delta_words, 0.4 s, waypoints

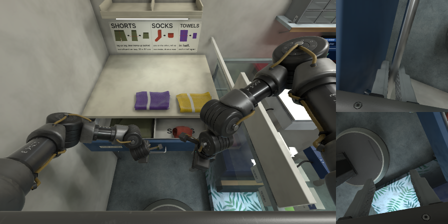R 104 578 199, -17 98 4, 26 1 97, 58. L -124 787 321, 0 94 33, 1 33 -94, 12. Base. Head 0 52. Camera 832, 0 79 62, 100 0 0

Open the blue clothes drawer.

R up 1 near 2 tipaway 0 L left 1 near 166 tipnear 8 cw 1 close 12 B500500500
